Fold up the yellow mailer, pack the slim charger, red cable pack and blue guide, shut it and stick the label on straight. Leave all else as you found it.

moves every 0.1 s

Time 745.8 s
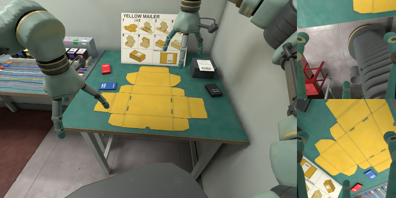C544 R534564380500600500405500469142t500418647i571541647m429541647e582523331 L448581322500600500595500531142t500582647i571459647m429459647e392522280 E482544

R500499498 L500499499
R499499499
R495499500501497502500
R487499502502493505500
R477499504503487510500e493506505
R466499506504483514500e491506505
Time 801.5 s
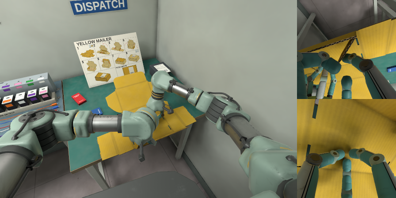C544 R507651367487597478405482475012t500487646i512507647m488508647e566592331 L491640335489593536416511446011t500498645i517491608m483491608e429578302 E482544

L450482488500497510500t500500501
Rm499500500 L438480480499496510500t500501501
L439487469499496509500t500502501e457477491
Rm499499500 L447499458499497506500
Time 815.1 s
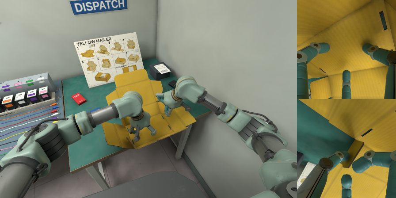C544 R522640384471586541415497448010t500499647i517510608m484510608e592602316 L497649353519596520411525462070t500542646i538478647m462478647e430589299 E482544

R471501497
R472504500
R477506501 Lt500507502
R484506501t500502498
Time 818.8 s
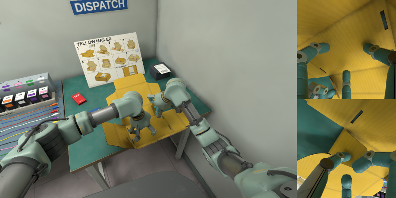C544 R512642384471586541415496448010t500500647i517510608m484510608e565622308 L498649353519596520411526462071t500543646i538478647m462478647e431589299 E482544

R550477503494510502500
R570471500492515503500e542484505
R572474492490517504500e546485500
R566483479490520505500e547491489
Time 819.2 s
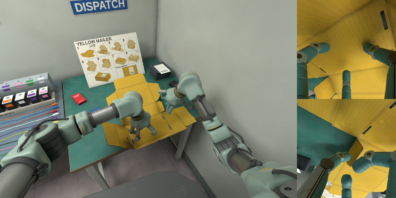C544 R529635384474588538409490460010t500501647i517510608m484510608e575618309 L498649353519596520411526462071t500543646i538478647m462478647e431589299 E482544

R559492468489523506500e549495480
R552501457489525507500e551499470
R548507451488527507500e551500464
R542512449489526507500e546501459
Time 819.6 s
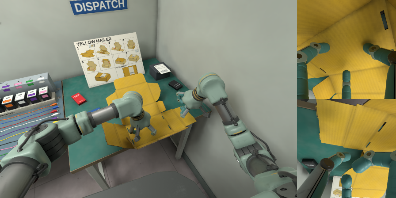C544 R547634372476591535403480486010t500501647i517510608m484510608e591618301 L498649353519596520411526462071t500543646i538478647m462478647e430589299 E482544

R535517449490523506500e539504456
R521527444493516504500e526513448
R506535441e512522443
R489531451e498523456
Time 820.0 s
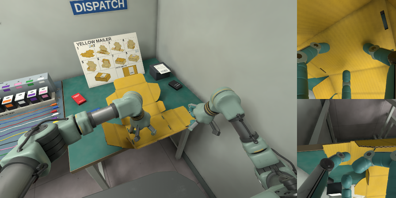C544 R555642356478592531404475508010t500501647i517510608m484510608e601621285 L497649353519596520411526462071t500543646i538478647m462478647e430589299 E482544

R477519469e489518478
R473504495e484508506
R474494514e482500524 Lt500508501
R478487525500499500500e483494535
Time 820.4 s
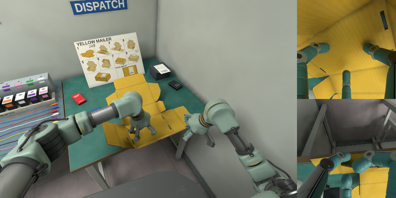C544 R549646350479593531404475509010t500501647i517510608m484510608e598625282 L497649353519596520411526462071t500543646i538478647m462478647e430589299 E482544

R479484527500498499500e484491536
R480484523501495498500e485492533
R479486518502492498500t500500499
R477489510503490497500t500501499 Lt500507502
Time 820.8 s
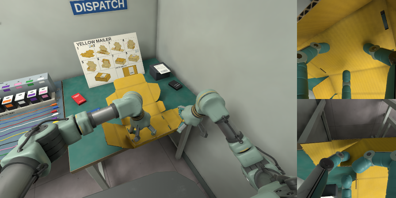C544 R543642357479593531403476505010t500499648i517510608m484510608e593623292 L497649353519596520411526462071t500543646i538478647m462478647e430589299 E482544

R476491504503490497500
R476492497503488496500
R476494492503486495500t500503498
R477496487503484495500e490502505
